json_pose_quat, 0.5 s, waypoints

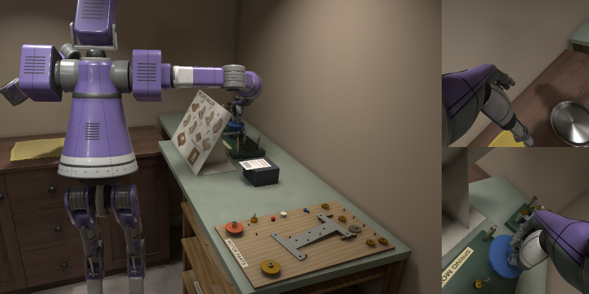R 359 -588 132, 6 0 -100, 94 35 5, 12, tips 15 35 124, 24 63 125, 6 60 125, -10 44 55. L 496 175 245, 0 0 -100, -100 0 0, 96, tips 15 12 123, 21 -106 124, 4 -106 125, -13 -107 122. Base. Camera -1350 -298 725, 91 -12 -39, -11 -99 4
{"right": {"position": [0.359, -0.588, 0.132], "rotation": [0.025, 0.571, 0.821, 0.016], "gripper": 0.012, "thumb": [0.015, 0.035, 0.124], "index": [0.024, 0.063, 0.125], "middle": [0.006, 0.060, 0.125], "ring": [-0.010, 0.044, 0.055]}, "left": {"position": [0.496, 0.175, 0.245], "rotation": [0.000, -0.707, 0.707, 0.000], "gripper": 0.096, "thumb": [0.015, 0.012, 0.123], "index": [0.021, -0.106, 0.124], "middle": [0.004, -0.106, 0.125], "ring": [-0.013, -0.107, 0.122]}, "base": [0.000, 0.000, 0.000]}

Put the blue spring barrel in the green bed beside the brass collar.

{"right": {"position": [0.359, -0.588, 0.092], "gripper": 0.000, "thumb": [0.017, 0.057, 0.115], "index": [0.021, 0.048, 0.119], "middle": [0.005, 0.051, 0.120]}}
